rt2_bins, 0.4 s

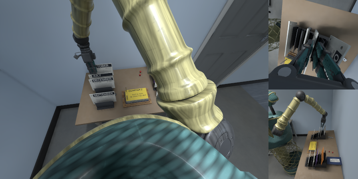R 743 -31 977, -23 9 -97, 91 -34 -24, 13. Base. Head -30 54. Camera 113 -37 1477, 51 -29 -81, -50 -87 0

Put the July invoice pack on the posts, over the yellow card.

0 124 130 113 128 128 128 225 128 128 128 128 128
